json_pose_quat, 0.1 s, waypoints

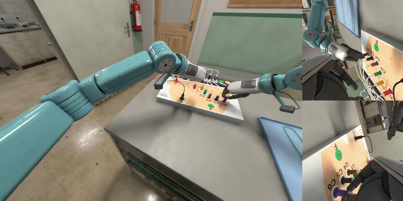R 570 -370 72, 46 -20 -87, 39 92 0, 2, tips 16 35 125, 16 59 126, 7 44 63. L 597 -183 162, 77 -32 -56, 38 92 0, 8, tips 15 -31 124, 16 -64 126, 6 -44 74. Base. Head 0 43. Camera 201 0 391, 73 0 -68, 0 -100 0
{"right": {"position": [0.570, -0.370, 0.072], "rotation": [0.253, 0.193, 0.946, -0.053], "gripper": 0.002, "thumb": [0.016, 0.035, 0.125], "index": [0.016, 0.059, 0.126], "middle": [0.007, 0.044, 0.063]}, "left": {"position": [0.597, -0.183, 0.162], "rotation": [0.462, 0.173, 0.865, -0.092], "gripper": 0.008, "thumb": [0.015, -0.031, 0.124], "index": [0.016, -0.064, 0.126], "middle": [0.006, -0.044, 0.074]}, "base": [0.000, 0.000, 0.000], "head": [0.001, 0.751]}

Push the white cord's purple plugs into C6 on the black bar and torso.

{"right": {"position": [0.574, -0.369, 0.080], "rotation": [0.150, 0.197, 0.968, -0.029], "gripper": 0.005, "thumb": [0.017, 0.033, 0.125], "index": [0.016, 0.060, 0.125], "middle": [0.007, 0.045, 0.064]}, "left": {"position": [0.597, -0.183, 0.161], "rotation": [0.463, 0.172, 0.865, -0.091], "thumb": [0.015, -0.030, 0.124]}, "head": [0.003, 0.749]}
